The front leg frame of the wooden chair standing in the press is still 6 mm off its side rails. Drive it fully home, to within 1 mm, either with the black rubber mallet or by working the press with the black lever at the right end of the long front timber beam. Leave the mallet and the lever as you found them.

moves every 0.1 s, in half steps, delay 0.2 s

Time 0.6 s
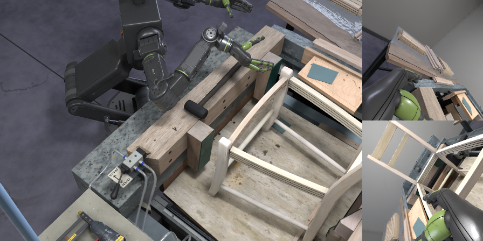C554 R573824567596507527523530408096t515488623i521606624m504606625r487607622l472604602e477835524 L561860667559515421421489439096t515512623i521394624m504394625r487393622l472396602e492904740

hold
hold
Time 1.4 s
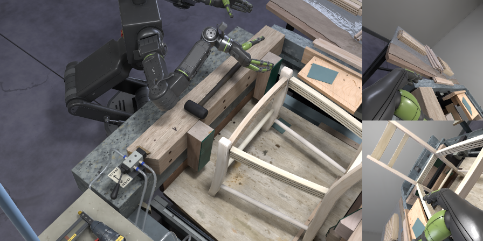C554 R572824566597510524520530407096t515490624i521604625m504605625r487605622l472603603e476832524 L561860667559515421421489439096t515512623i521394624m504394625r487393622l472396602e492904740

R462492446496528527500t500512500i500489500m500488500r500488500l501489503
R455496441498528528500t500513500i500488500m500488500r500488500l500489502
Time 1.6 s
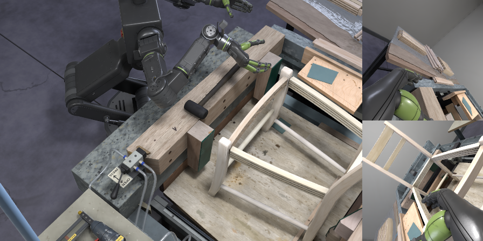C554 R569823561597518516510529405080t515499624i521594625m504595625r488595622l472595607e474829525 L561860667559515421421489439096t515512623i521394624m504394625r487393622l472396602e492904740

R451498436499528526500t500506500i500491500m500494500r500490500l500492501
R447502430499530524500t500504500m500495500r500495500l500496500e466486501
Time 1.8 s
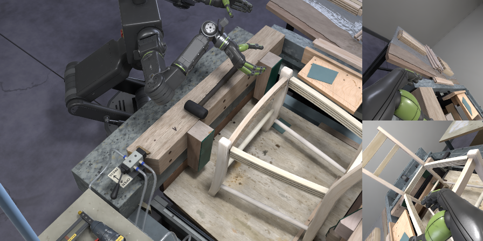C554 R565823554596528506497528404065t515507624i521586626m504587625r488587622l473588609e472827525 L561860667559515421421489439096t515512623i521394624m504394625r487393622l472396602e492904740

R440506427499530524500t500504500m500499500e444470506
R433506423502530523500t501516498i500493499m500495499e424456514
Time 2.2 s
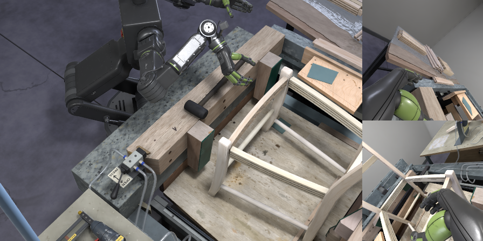C554 R553825538588545486472525407051t515515624i521580626m504581625r488580622l473582609e460821527 L561860667559515421421489439096t515512623i521394624m504394625r487393622l472396602e492904740

R426514424506528521500i500504500e418454536
R425514426506526519500e431468533
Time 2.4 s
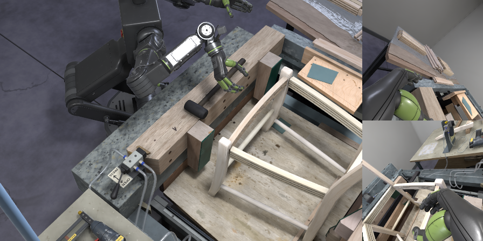C554 R545827529582552477460523411043t515520624i521576625m504579625r488580622l473582609e450816530 L561860667559515421421489439096t515512623i521394624m504394625r487393622l472396602e492904740

R424516428506526516500e444488524
R423518429506526514500
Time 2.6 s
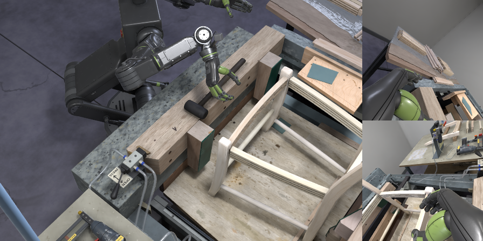C554 R536829520575559470450522416050t515515624i521579625m504580625r488580622l473582609e442812534 L560860667559515421421489439096t515512623i521394624m504394625r487393622l472396602e492904740

R424520432508526515500
R421520433508526515500e464516505
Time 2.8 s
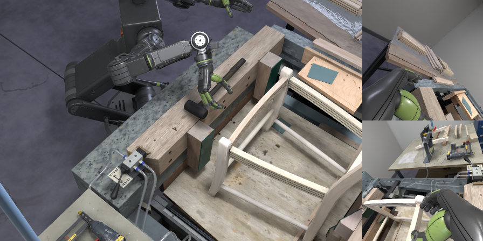C554 R528831512569564465441521422051t515514624i521580625m504580625r488580622l473582609e437813535 L560860667559515421421489439096t515512623i521394624m504394625r487393622l472396602e492904740

R420520435507524512500e464518505
R420520435508524511500e464512509
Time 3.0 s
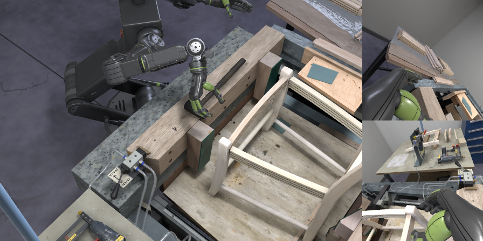C554 R519834504562568461433520429051t515514624i521580625m504580625r488580622l473582609e433814536 L560860666559515421421489439096t515512623i521394624m504394625r487393622l472396602e492904740

R417520438508524511500e469506514
R416520439508524511500e471506515
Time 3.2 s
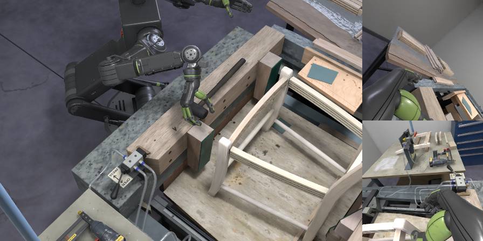C554 R510836496555572458426519435051t515514624i521580625m504580625r488580622l473582609e428816537 L560860666559515421421489439096t515512623i521394624m504394625r487393622l472396602e492904740

R415520441509524509500e474506512
R415520441509526509500e477506511
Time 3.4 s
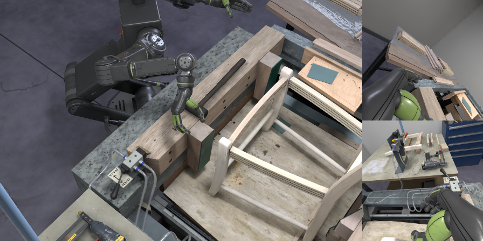C554 R498839487547576456419518445051t515514624i521580625m504580625r488580622l473582609e425817539 L560860667559515421421489439096t515512623i521394624m504394625r487393622l472396602e492904740

R414522443509524509500
R413522447510524507500
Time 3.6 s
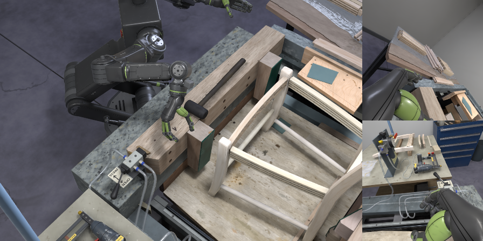C554 R491841482542579455415518451051t515514624i521580625m504580625r488580622l473582609e422817540 L560860667559515421421489439096t515512623i521394624m504394625r487393622l472396602e492904740

R412520448511524505500
R410520447510524507500
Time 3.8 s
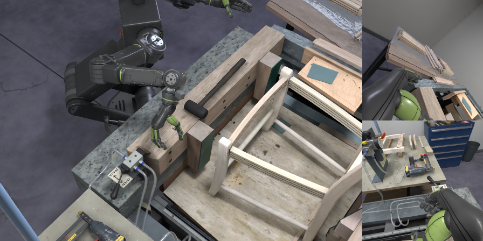C554 R479845474534582455409517462051t515514624i521580625m504580625r488580622l473582609e420818541 L560860666559515421421489439096t515512623i521394624m504394625r487393622l472396602e492904740

R410520452510524507500e495510497
R409520454509524504500
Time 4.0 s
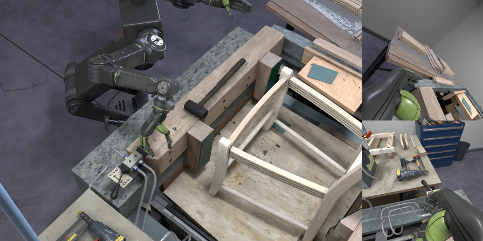C554 R471847469530584455406517469051t515514624i521580625m504580625r488580622l473582609e419818542 L560860667559515421421489439096t515512623i521394624m504394625r487393622l472396602e492904740

R406522455509524504500
R406520456511526505500
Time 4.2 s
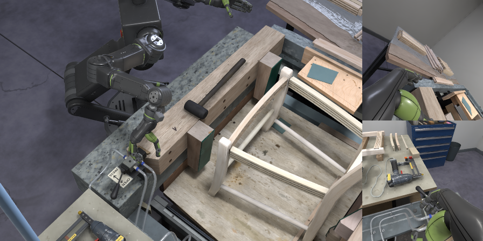C554 R461849464524587456404516478051t515514624i521580625m504580625r488580622l473582609e418820541 L560860667559515421421489439096t515512623i521394624m504394625r487393622l472396602e492904741

R406518461512524503500
R409518463512524503500
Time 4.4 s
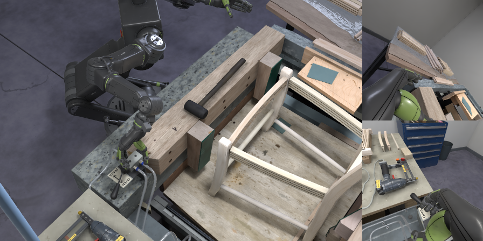C554 R450852458519589458402515487051t515514624i521580625m504580625r488580622l473582609e419820541 L560860666559515421421489439096t515512623i521394624m504394625r487393622l472396602e492904741

R425514472507520503500
R447508481505514503500
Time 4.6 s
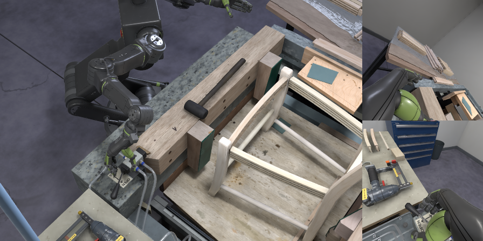C554 R439855454514591461401514497051t515514624i521580625m504580625r488580622l473582609e421821539 L560860666559515421421489439096t515512623i521394624m504394625r487393622l472396602e492904741

R473502491 L503500504
R494498499499502502500
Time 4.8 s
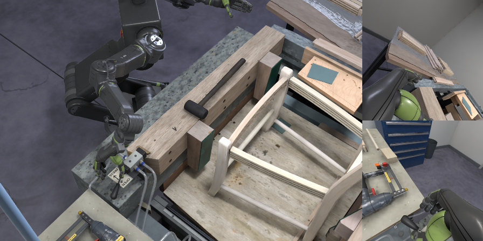C554 R432857451511592463401513504051t515514624i521580625m504580625r488580622l473582609e422822538 L560860666559515421421489439096t515512623i521394624m504394625r487393622l472396602e492904741

hold
hold
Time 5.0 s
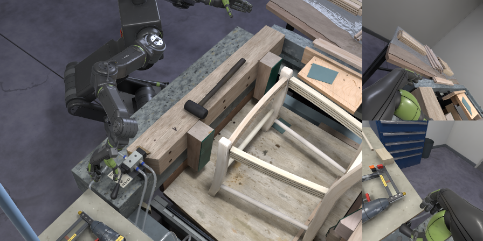C554 R429857450510592463401513506051t515514624i521580625m504579625r488580622l473582609e422822537 L560860667559515421421489439096t515512623i521394624m504394625r487393622l472396602e492904741

hold
hold
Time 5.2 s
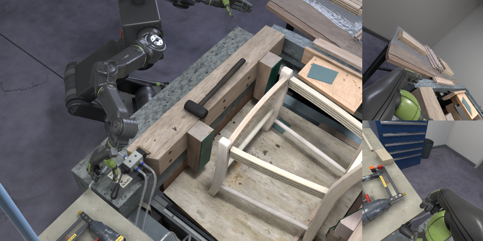C554 R429857450510592463401513506051t515514624i521580625m504580625r488580622l473582609e422822538 L560860667559515421421489439096t515512623i521394624m504394625r487393622l472396602e492904741

R505496504
hold
R503494504
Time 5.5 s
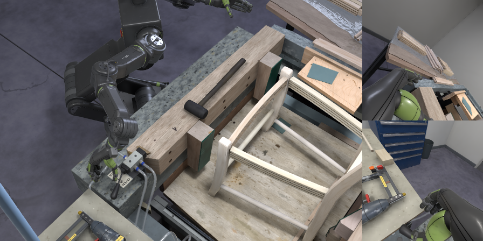C554 R430857450510592463401513506051t515514624i521580625m504579625r488580622l473582609e422822538 L560860667559515421421489439096t515512623i521394624m504394625r487393622l472396602e492904741

hold
hold
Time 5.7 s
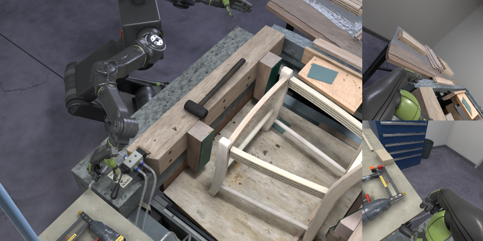C554 R430857450509592463401513506051t515514624i521580625m504580625r488580622l473582609e422822538 L560860667559515421421489439096t515512623i521394624m504394625r487393622l472396602e492904741

R504498502
R504504500t500506500i500495500m500495500r500495500l500495500
R507516495
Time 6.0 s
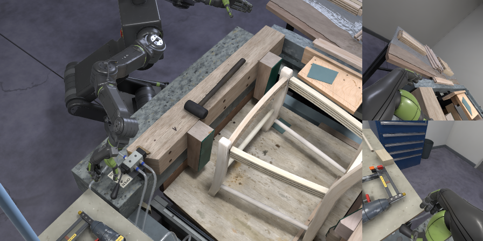C554 R430857450510592463401513506051t515514624i521580625m504580625r488580622l473582609e423822538 L560860667559515421421489439096t515512623i521394624m504394625r487393622l472396602e492904741

R512526493500498500500i500495500m500495500r500495500l500495500
R516530490500496500500t500504500i500495500m500495500r500495500l500495500
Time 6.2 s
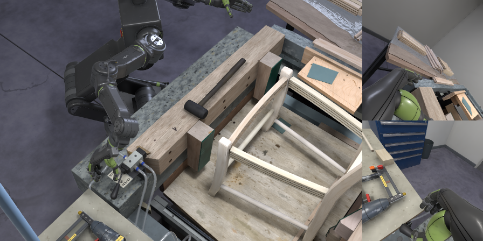C554 R430858450510592463401513506045t515517624i521577625m504577625r488578622l473579609e423822537 L560860667559515421421489439096t515512623i521394624m504394625r487393622l472396602e492904741

R519532489500496500500t500503500i500496500m500495500r500495500l500495500
R519534489500496500500t500503500i500496500m500495500r500495500l500495500
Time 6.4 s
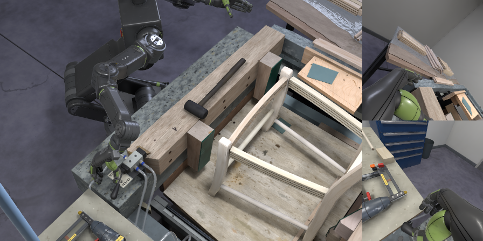C554 R431861448510592463401513505040t515519624i521574625m504574625r488575622l473576609e423824536 L560860667559515421421489439096t515512623i521394624m504394625r487393622l472396602e492904741

R518534491500496500500t500503500i500496500m500495500r500495500l500495500
R515530492500496500500t500504500i500496500m500495500r500495500l500495500
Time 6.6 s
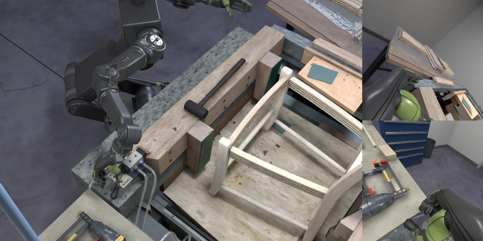C554 R433865447511592463401513504034t515521624i521571625m504570625r488571622l473573609e424826535 L560860667559515421421489439096t515512623i521394624m504394625r487393622l472396602e492904741

R511526492t500504500i500496500m500495500r500495500l500495500
R506520492t500504500i500496500m500495500r500494500l500495500
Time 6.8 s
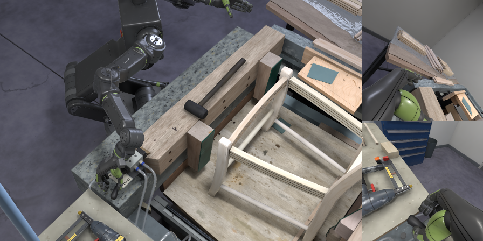C554 R435869446511592464401513502030t515523624i521569625m504567625r488568622l472570609e425827534 L560860667559515421421489439096t515512623i521394624m504394625r487393622l472396602e492904741

R504514495t500504500i500496500m500495500r500494500l500495500
R504508497t499504500i500501500m500499500r500494500l500495500
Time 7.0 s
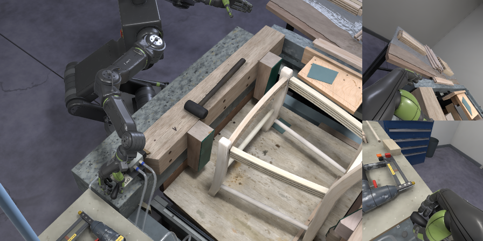C554 R436872444512592464401513502024t515526624i521566625m504564625r488565622l472566609e426829533 L560860667559515421421489439096t515512623i521394624m504394625r487393622l472396602e492904741

Rt499504500m500501500r500494500l500495500
Rt500505500r500494500l500495500
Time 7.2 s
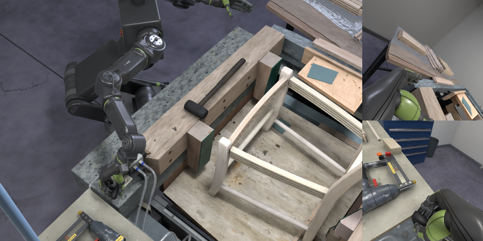C554 R436873444511592463401513502020t516528624i521564625m504561626r488561622l472563609e426829533 L560860667559515421421489439096t515512623i521394624m504394625r487393622l472396602e492904741

R502500501t500505500r500494500l500495500 L502500501
R501498503t500501500m500499500r500497500
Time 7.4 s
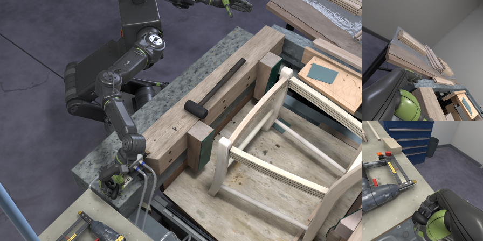C554 R436874444511592464401513502020t515530624i521567625m504562626r488557622l472560609e426829532 L560860667559515421421489439096t515512623i521394624m504394625r487393622l472396602e492904741

R498498504500502500500t501511497i500494499m500496499r500504499l500504500
R496498505500508500500t502522491i500488496m500493497r500505499
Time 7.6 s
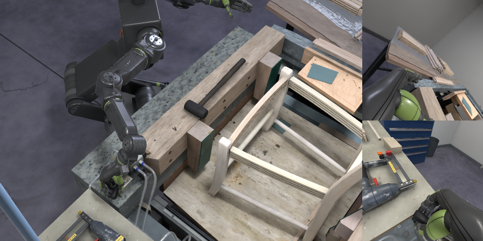C554 R436874444512592464401513501018t515532625i521567625m504563626r487555623l472556609e426829532 L560860667559515421421489439096t515512623i521394624m504394625r487393622l472396602e492904741

R490498506499516502500t503530487i499484495m500492496
R480496510499526502500r500500499
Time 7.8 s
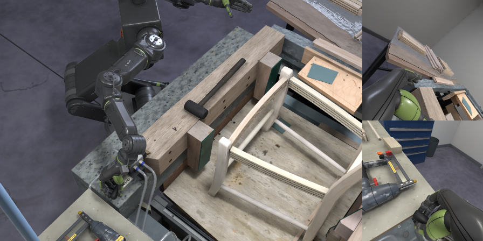C554 R436874444511592463401513503016t515532624i521566625m504561625r487557622l472559609e427830532 L560860667559515421421489439096t515512623i521394624m504394625r487393622l472396602e492904741

R468494516500534500500r501496499l500499500
R458494522502540501500t504530487
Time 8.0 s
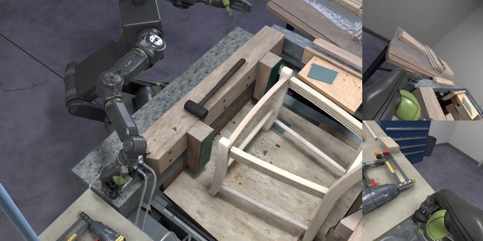C554 R436874444509592462401513509014t515533624i521564624m504560624r487559622l472561609e428829531 L561860667560515421422489439096t515512623i521394624m504394625r487393622l472396602e492904741

R454494526502544501500i500489496m501494498
R460494527501544503500e519514489
